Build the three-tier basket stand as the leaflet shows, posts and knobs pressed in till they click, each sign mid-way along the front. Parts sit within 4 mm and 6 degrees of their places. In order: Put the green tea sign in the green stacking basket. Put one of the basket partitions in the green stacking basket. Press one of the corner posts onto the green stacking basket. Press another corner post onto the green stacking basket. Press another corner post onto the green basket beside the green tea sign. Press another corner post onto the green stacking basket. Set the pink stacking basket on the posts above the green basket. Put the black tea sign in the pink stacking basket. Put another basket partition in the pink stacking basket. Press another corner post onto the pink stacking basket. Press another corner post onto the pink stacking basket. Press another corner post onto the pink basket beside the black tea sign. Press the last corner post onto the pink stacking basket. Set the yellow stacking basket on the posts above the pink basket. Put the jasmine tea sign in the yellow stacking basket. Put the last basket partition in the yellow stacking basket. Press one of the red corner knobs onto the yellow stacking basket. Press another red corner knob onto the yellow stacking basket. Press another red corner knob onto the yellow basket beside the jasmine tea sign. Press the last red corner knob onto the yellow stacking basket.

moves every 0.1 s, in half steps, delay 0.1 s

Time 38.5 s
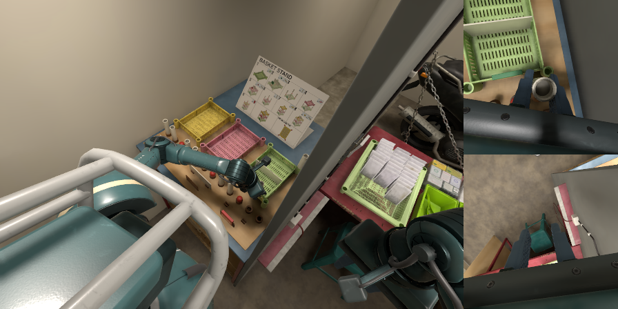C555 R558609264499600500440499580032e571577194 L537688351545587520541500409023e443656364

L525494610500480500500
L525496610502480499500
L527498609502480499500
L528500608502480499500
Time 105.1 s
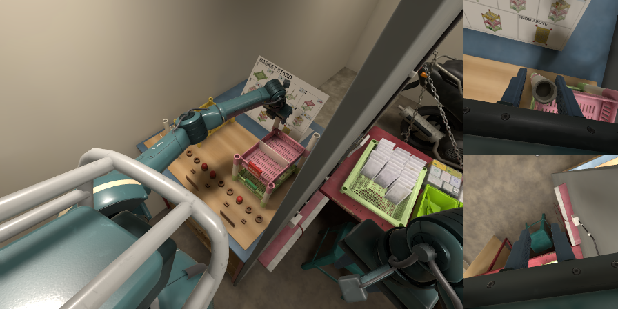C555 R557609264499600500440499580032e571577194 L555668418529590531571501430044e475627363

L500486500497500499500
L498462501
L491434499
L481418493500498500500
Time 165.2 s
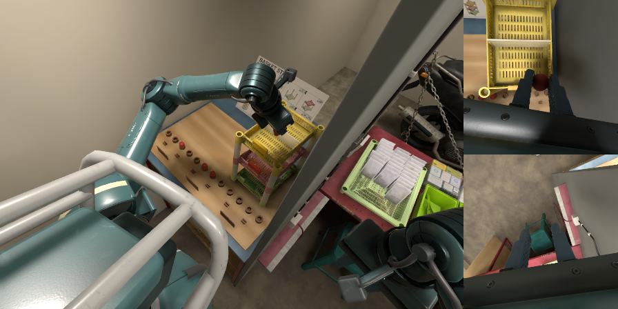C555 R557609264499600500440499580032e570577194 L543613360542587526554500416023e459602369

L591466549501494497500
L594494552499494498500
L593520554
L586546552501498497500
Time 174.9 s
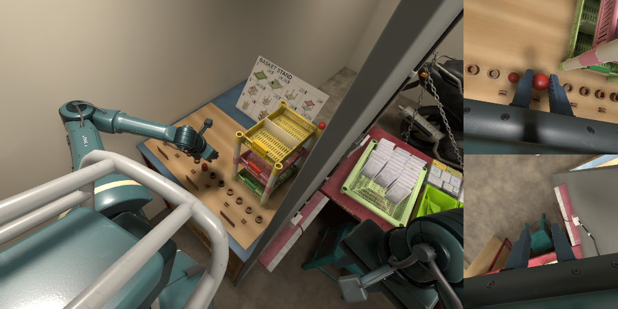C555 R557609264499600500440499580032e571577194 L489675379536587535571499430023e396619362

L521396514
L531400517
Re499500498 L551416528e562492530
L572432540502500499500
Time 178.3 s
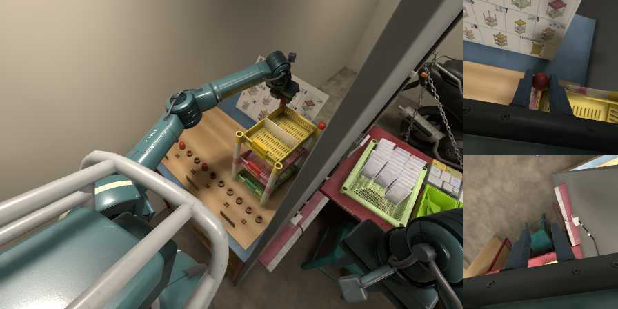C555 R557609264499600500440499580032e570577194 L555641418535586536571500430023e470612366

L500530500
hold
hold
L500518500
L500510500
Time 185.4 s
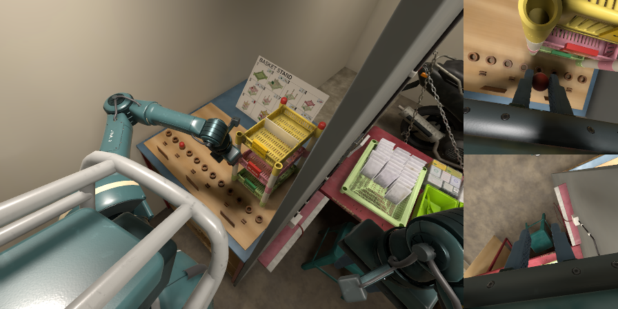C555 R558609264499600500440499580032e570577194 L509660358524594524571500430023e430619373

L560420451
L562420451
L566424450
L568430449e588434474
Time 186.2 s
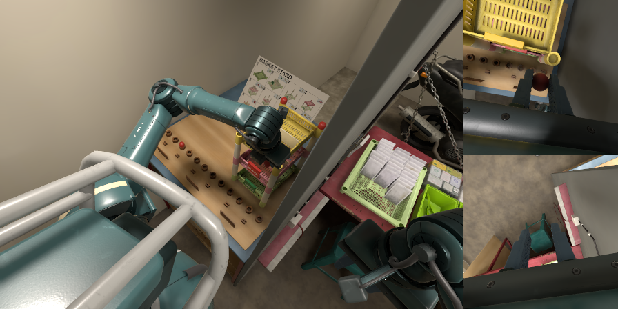C555 R558609264499600500440499580032e570577194 L536634340524594524571500430023e463603367

L508508499
hold
hold
L517498513
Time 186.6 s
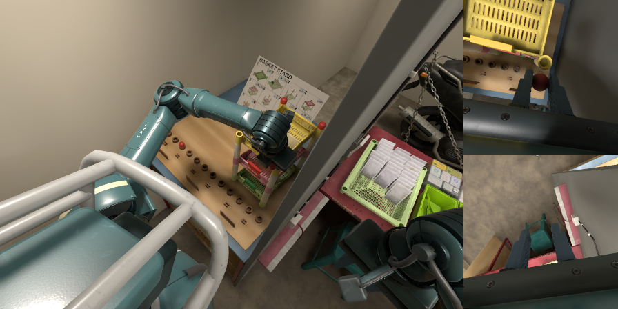C555 R557609264499600500440499580032e570577194 L537635340524594524571499430023e464604367

L533496525
L532500521501500502500
L521506512
L508516506
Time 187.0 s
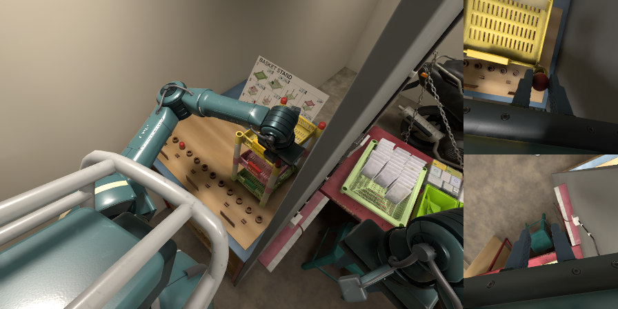C555 R558609264499600500440499580032e570577194 L543635344523594524571500430023e467604366

L503524501
L500528500
L500530500
L500528500
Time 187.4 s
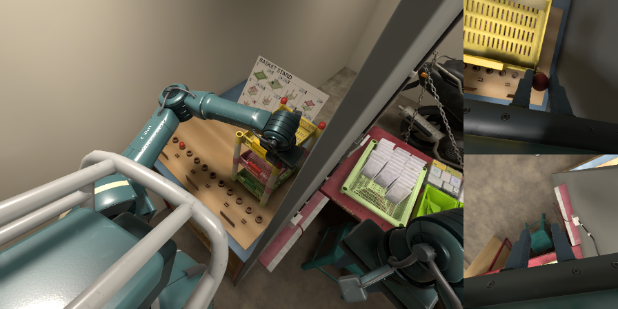C555 R558609264499600500440499580032e570577194 L543640344524594524571500430023e467607367

L500524500
hold
hold
L500510500
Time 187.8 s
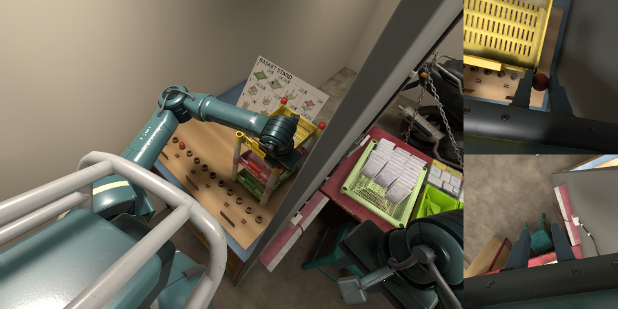C555 R557609264499600500440499580032e570577194 L543642344525594525571500430023e467607367

L500500500
L500498500
hold
hold
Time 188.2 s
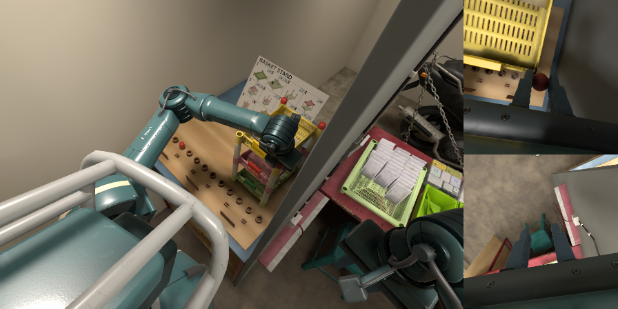C555 R558609264499600500440499580032e570577194 L543641344524594525571501430023e467607367

hold
hold
L500498500
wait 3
L502498499500500500521
hold
L499500498
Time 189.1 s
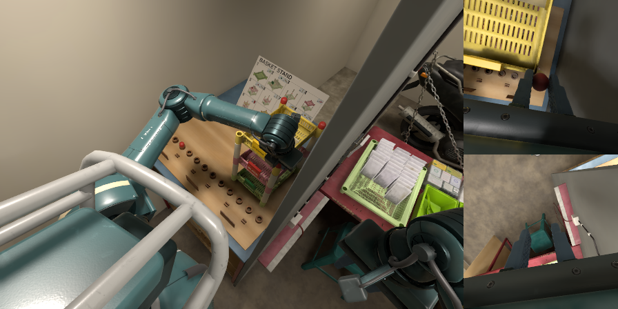C555 R557609264499600500440499580032e570577194 L543641344524594525571500430029e467607367

hold
hold
hold
L498486501
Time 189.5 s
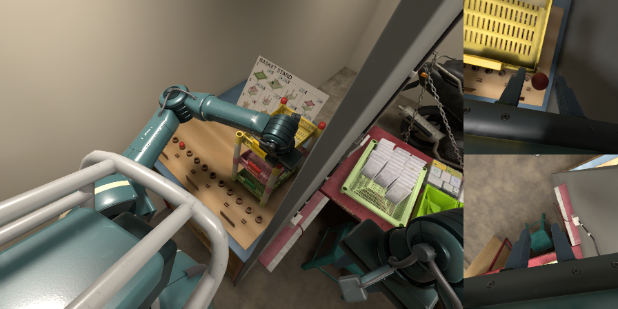C555 R557609264499600500440499580032e570577194 L543641344524594524571500430044e467607367

L495460497
L474444504
L440452517
L415478536
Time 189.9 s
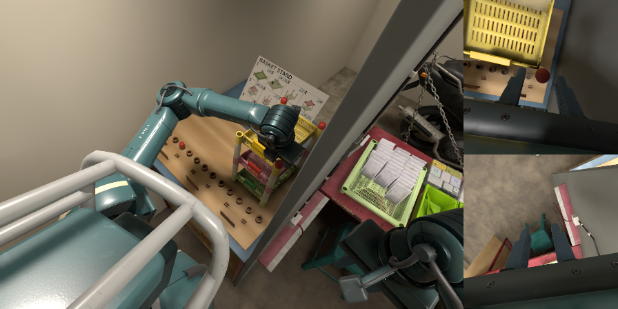C555 R558609264499600500440499580032e570577194 L538632345524594524571500430044e463603368

L406508549
L408530555
L413542555
L415548557e385530509
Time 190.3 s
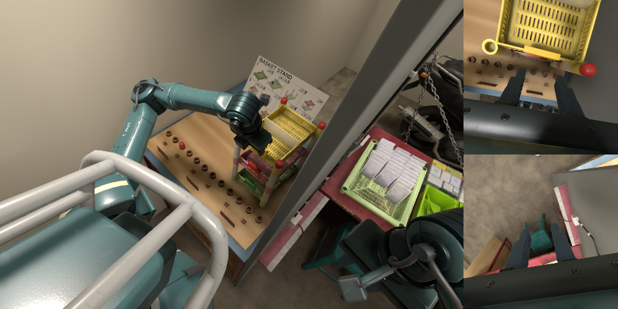C555 R558609264499600500440499580032e570577194 L519636356524594524571500430044e441609373

L418552558500500500500
L422554559
L422556559
L424556558
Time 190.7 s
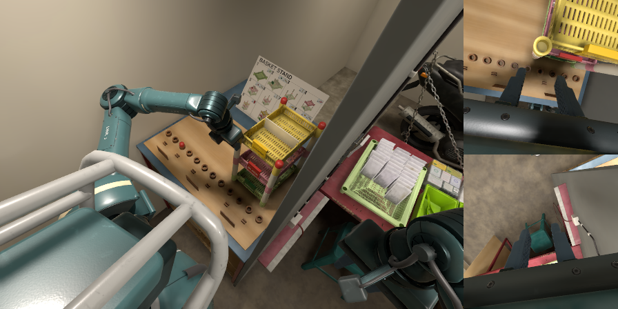C555 R558609264499600500440499580032e570577194 L502647368524594524571500430044e418615371

L424558558
L427560559
L427560559
L428560559
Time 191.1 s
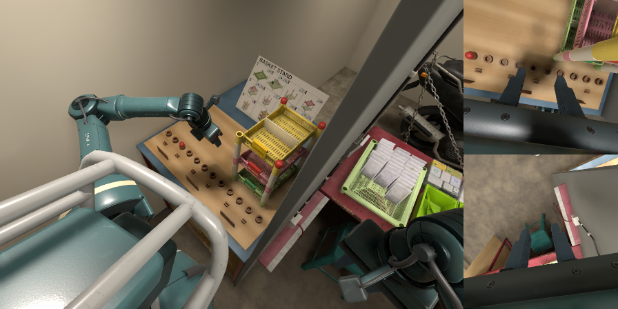C555 R557609264499600500440499580032e570577194 L486660380524594524571500430044e398618363

L428562559
L430564558
L431566560e455498464
L433566559e462502472
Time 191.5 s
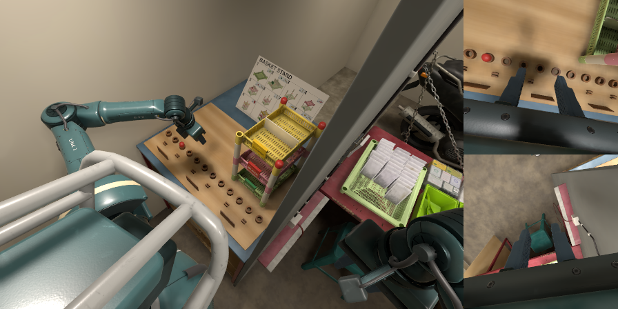C555 R558609264499600500440499580032e570577194 L471673392524594524571500430044e387618355

L435568559
L439570557499500498500
L441576557
L445578558
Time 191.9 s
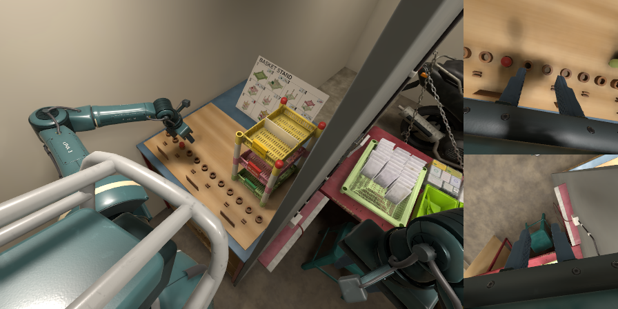C555 R557609264499600500440499580032e570577194 L457688403524594524571499430044e383617351

L451582556
L460586553
L475590548
L488586535
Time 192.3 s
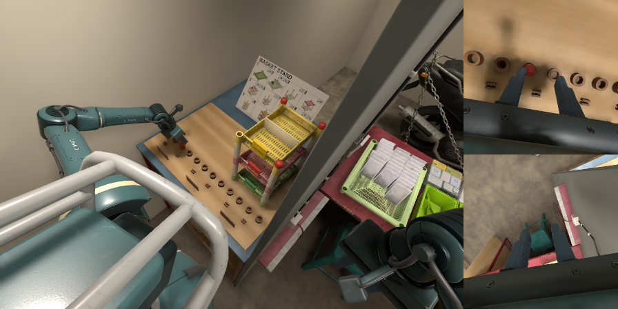C555 R557609264499600500440499580032e570577194 L448706414524594524571500429044e387619355

L498574520
L502550506
hold
L502504499
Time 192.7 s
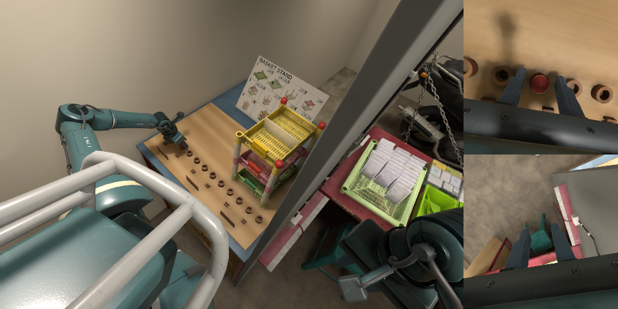C555 R558609264499600500440499580032e570577194 L448717417524594524571500429044e393621359

hold
hold
L497500497500498500460
L494500496500498500460
L495500497500500500460
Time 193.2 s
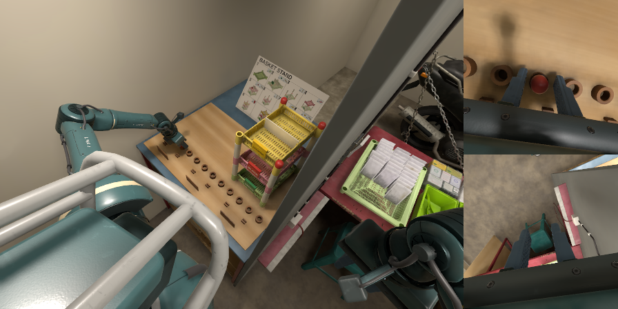C555 R558609264499600500440499580032e570577194 L447717416524594525571500430032e392621359

L499502498
hold
L502498499
L501474497
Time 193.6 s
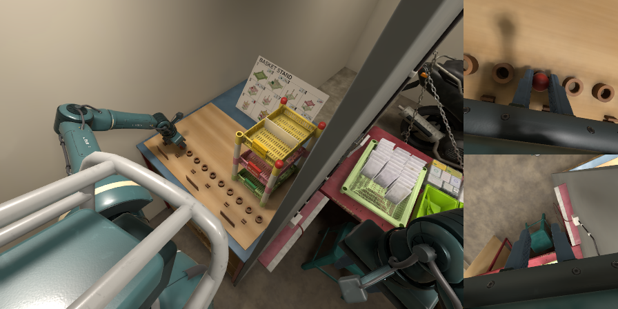C555 R557609264499600500440499580032e570577194 L447716416524594524571500430023e392621359

L504442492
L515416476
L530406461
Re501500502 L542406455e474496477
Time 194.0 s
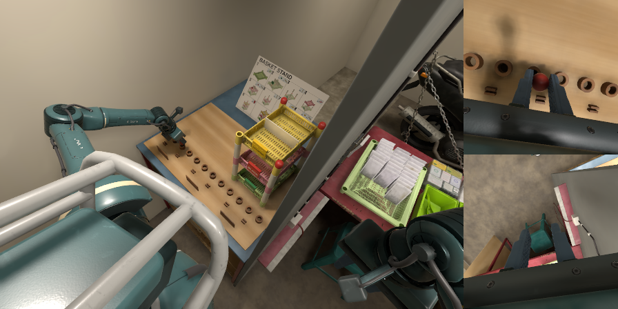C555 R557609264499600500440499580032e570577194 L450702412524594525571500430023e386618354

L550410453
L556412451
L556414451
L558412450
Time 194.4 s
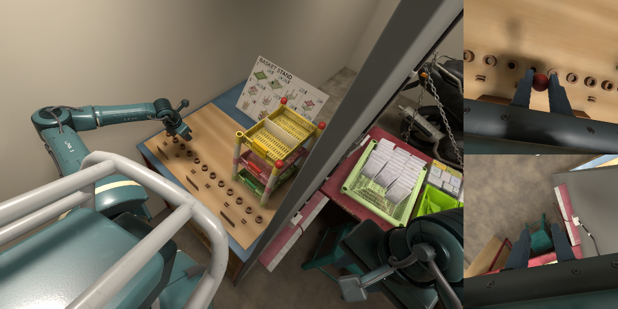C555 R557609264499600500440499580032e570577194 L461683402524594524571500430023e384618352

L559414449
L560416451
L560416451
L560416451
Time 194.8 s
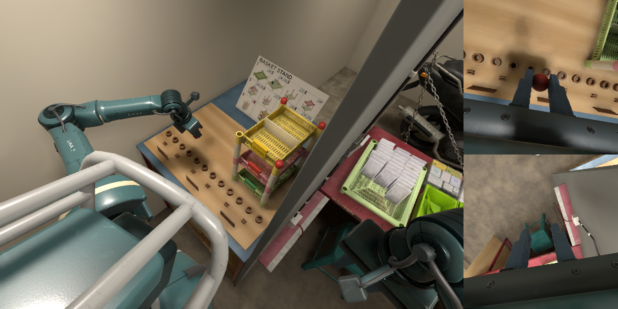C555 R557609264499600500440499580032e570577194 L474665392524594524572500430023e389618357

L562418451501500502500
L564420450
L564420450
L566420450e581478537
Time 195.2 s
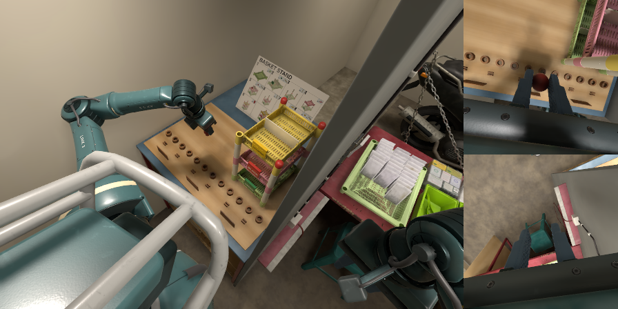C555 R558609264499600500440499580032e570577194 L488648382524594525572500430023e403617365

L568424451e586470533
L573432453
L573446458
L562478470
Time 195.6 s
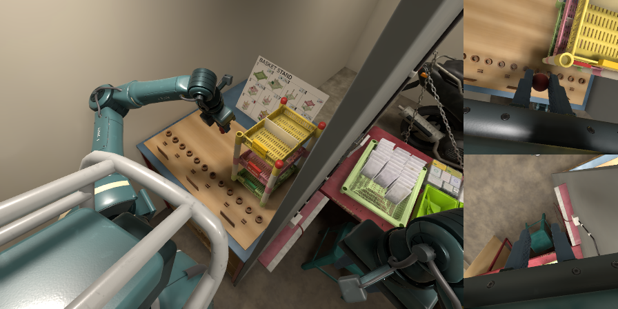C555 R558609264499600500440499580032e570577194 L503634372523594524572500430023e422611372

L546508485
L524516496
hold
hold
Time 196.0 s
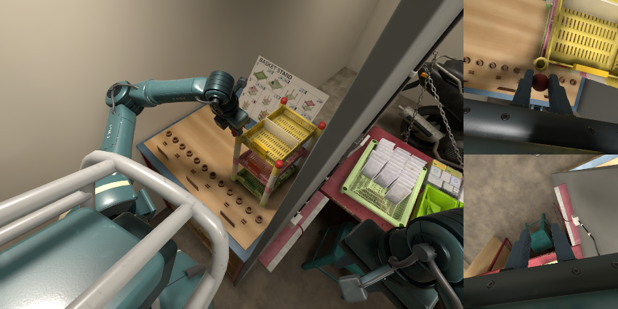C555 R558609264499600500440499580032e570577194 L509635370524594524572500430023e428611373

L500500500
L503502501
L512502513
L522504522500502500500
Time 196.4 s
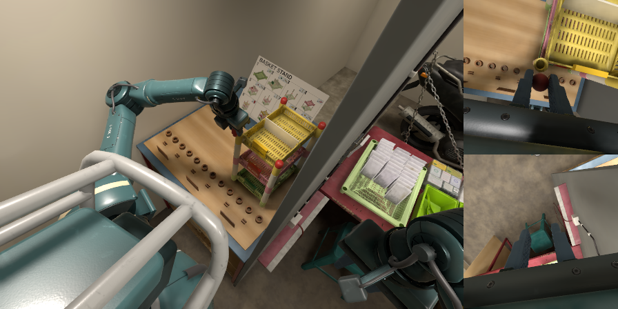C555 R557609264499600500440499580032e570577194 L510635371524594524572500430023e429611373

L522506522
L515510514
L506516506
L503522501
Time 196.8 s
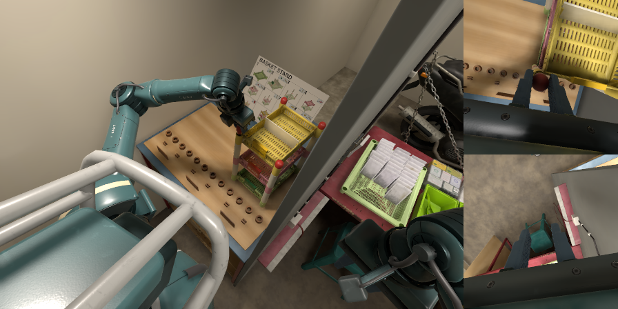C555 R558609264499600500440499580032e570577194 L513637375524594524571500430023e431611373

L500528500
L499530498
L500528500
L500526500
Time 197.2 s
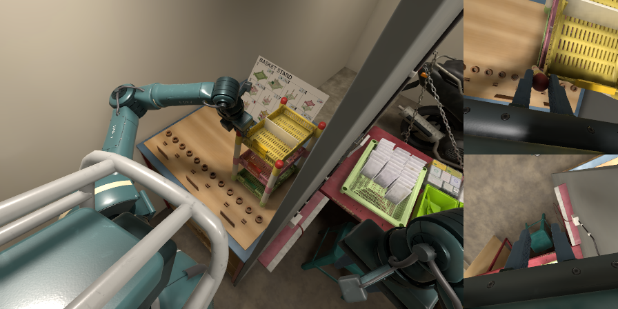C555 R557609264499600500440499580032e571577194 L513641375525594525571500430023e429613373

L500526500498500501500
hold
L500514500
L500504500
